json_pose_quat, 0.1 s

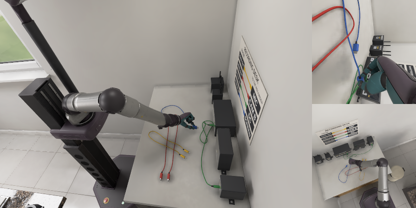R 659 126 57, 69 -10 -72, 14 99 0, 2, tips 16 34 124, 17 56 126, 6 45 63, -10 43 56, -22 41 51. Base. Camera 693 -554 911, -24 70 -68, 97 16 -18
{"arm": {"position": [0.659, 0.126, 0.057], "rotation": [0.372, 0.065, 0.926, -0.028], "gripper": 0.002, "thumb": [0.016, 0.034, 0.124], "index": [0.017, 0.056, 0.126], "middle": [0.006, 0.045, 0.063], "ring": [-0.010, 0.043, 0.056], "little": [-0.022, 0.041, 0.051]}, "base": [0.000, 0.000, 0.000]}

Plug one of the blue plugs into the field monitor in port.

{"arm": {"position": [0.664, 0.105, 0.086], "rotation": [0.332, 0.003, 0.938, -0.097], "gripper": 0.000, "thumb": [0.017, 0.045, 0.121], "index": [0.018, 0.045, 0.122], "middle": [0.006, 0.044, 0.063], "little": [-0.021, 0.041, 0.051]}}
